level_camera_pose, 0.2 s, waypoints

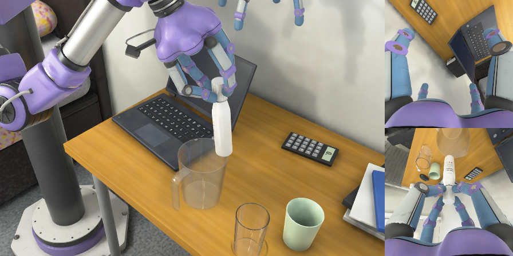R 55 399 626, 50 87 -3, 66 -35 67, 25, tips 0 -23 179, 23 0 179, 0 22 178, -22 -1 178. L 178 367 953, 0 100 0, -57 0 -82, 195, tips 0 110 179, 110 0 179, 0 -110 179, -110 0 179. Camera 742, 1 63 78, 100 -1 0
R514600406550587497566465567025t500500500i500500500m500500500r500500500 L544592488500600500443500418195t500500500i500500500m500500500r500500500

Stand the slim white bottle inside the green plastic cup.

R525598400546588493572467561010t500514493i481500490m500482490r518501490 L545592488
